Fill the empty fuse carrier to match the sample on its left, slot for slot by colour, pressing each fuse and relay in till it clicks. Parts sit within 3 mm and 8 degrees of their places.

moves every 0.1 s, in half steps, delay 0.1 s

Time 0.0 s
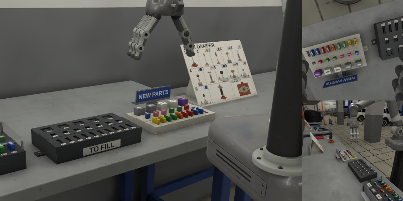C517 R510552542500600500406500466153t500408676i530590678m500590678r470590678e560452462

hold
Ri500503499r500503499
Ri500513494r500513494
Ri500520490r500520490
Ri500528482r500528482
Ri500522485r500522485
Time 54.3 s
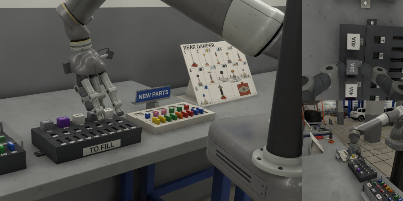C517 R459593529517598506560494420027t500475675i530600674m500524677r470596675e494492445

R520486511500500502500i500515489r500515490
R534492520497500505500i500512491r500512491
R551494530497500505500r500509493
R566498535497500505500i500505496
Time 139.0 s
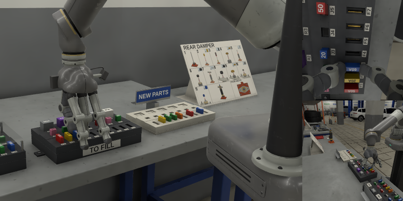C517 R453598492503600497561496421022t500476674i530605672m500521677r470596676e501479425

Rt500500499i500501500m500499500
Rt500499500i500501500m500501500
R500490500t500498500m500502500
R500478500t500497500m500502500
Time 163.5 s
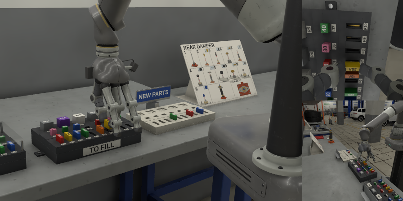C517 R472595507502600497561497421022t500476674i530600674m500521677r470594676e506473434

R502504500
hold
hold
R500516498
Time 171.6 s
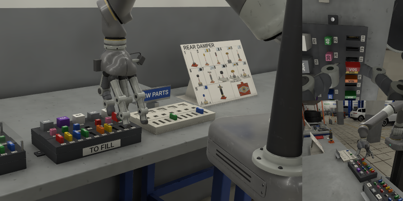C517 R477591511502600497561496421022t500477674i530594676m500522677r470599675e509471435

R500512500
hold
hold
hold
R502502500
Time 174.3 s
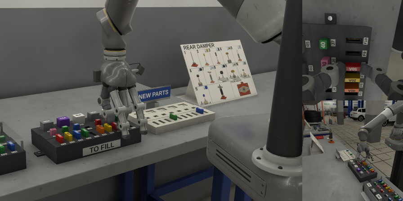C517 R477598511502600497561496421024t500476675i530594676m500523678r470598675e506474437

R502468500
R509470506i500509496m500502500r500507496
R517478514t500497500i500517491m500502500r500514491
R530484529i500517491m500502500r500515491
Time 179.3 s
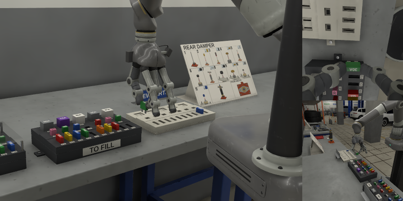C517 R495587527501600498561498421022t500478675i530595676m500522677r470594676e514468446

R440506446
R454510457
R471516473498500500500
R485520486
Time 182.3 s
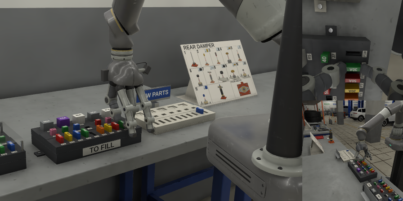C517 R482598515502600497561496421022t500478674i530595676m500523677r470594676e507473440

Rt500499500m500501500
Rt500498500m500502500
R500492500t500497500m500502500
R502480498t500497500m500502500
R502470500m500501499
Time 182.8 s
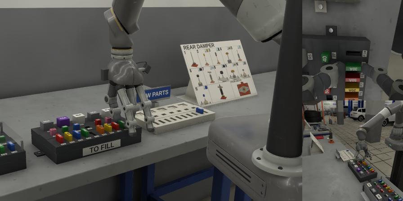C517 R482598515502600497561496421027t500475675i530595676m500526678r470594676e508473440

R509470506t500497500i500510495m500502500r500510495
R517474516t500497500i500517491r500517491
R534482530t500497501i500517491r500517491
R548488541i500516489r500516490
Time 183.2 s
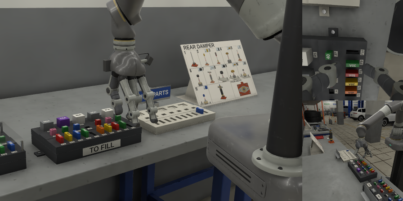C517 R484591516502600497561496421032t500472675i530603672m500527678r470602672e511470439

R562494553i500514489m500501500r500514489
R572498563502500500500t500499500i500511491r500511491
R577500566r500508494
R575500566i500504497
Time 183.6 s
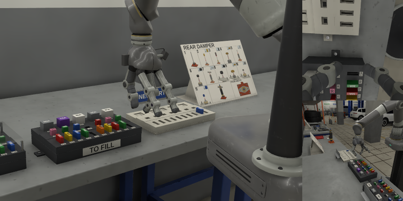C517 R497589528502600497561497421035t500470676i530621660m500528678r470620660e514469447

R575500566
R575500566502500500500
R575498566
R576498564
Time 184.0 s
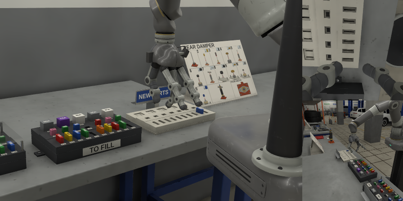C517 R514589543502600498561497421036t500470676i530625657m500528678r470624657e518470459

R576500564
R575500566502500502500
R574500564
R571502559502500500500
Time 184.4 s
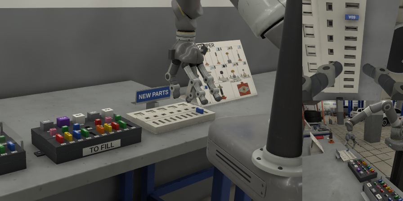C517 R529589556502600498561498421036t500470676i530625657m500528678r470624657e523473472

R557508550
R543520538
R527534525
R516544512502500500500
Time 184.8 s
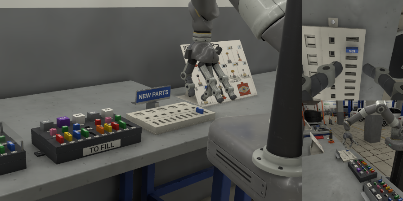C517 R544591569501600498561498421036t500470676i530625657m500528678r470624657e528478483

R505542503
R502538500
R500530500
R500520500
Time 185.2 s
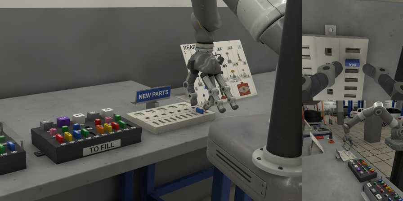C517 R546601570501600499561499421036t500470676i530625657m500528678r470624657e528483487

R500508500
R500502500
hold
hold
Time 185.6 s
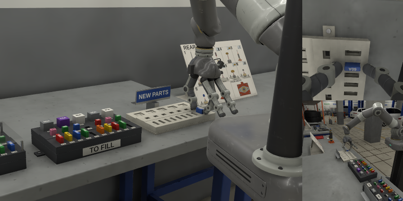C517 R546604570501600499561499421036t500470675i530625657m500528678r470624657e528484488

Rt500504500m500495500
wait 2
Rt500504500m500495500
Rt500504500m500495500
Rt500499500m500499500
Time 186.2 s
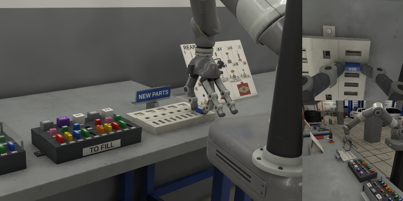C517 R546603570501600499561499421027t500474676i530625657m500523678r470624657e528484488

Rt500512496i500496503m500480492r500497503
Rt500526489i500493506m500461479r500493506
Rt500536482i500493506m500450468r500493506
Ri500492506m500451469r500492506
R500498500i500492506m500450469r500492506
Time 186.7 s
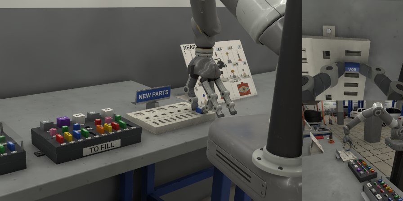C517 R546604570501600499561499421022t500475675i530619661m500521677r470619662e528484488

R500496500i500492506r500492506
R500486500i500492505r500492505
R500470500i500492505r500492505
R495454495i500492505r500493504
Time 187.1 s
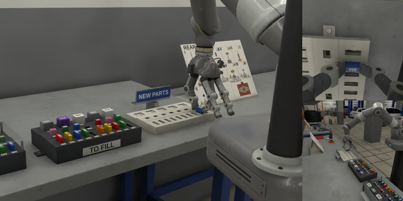C517 R546602570501600499561499421022t500476674i530610668m500521677r470610669e528483487

R489444487i500492505r500492504
R475446476i500492504
R457458462i500495502r500494503
R440474448i500497501r500494503
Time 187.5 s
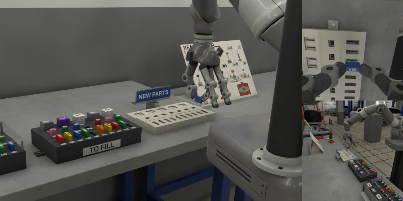C517 R543591567500600500561499421022t500476674i530600674m500521677r470601674e528477481

R428488439498500498500i500496501
R421496431
R420498429
R420498429498500500500
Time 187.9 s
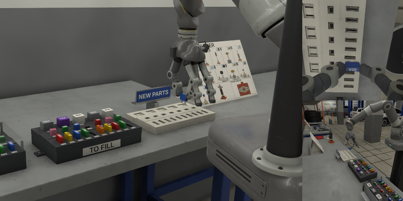C517 R528587554501600499561499421022t500476674i530595676m500521677r470595676e523471468

R422500429
R420502429496500499500
R420500429
R421500431
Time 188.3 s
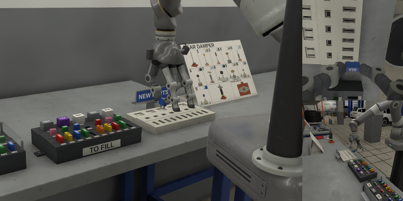C517 R509587538502600498561498421022t500476674i530594676m500521677r470595676e518468454

R425500434
R433502442498500500500
R445506453
R462512467
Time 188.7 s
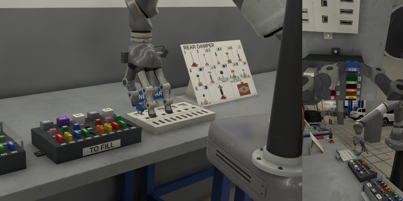C517 R493587523502600498561497421022t500476674i530594676m500521677r470595676e514468443

R478520481
R490522490
R498520498
R500514500
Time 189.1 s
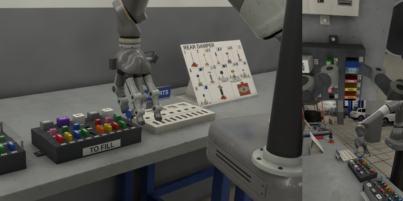C517 R487591518502600497561496421022t500476674i530594676m500521677r470595676e511470440

R502508500
hold
hold
hold
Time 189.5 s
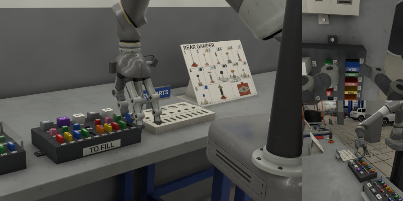C517 R487593518502600497561496421022t500476674i530594676m500521677r470595676e510471441

R500502500
R500506500
R500510500
R500512500
R500510500
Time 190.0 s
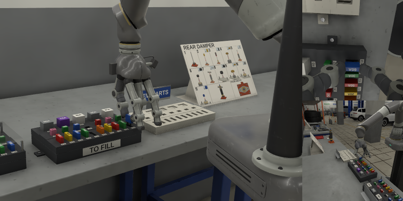C517 R487595518502600497561496421022t500476674i530594676m500521677r470595676e510471441

R500508500
hold
hold
R500514498
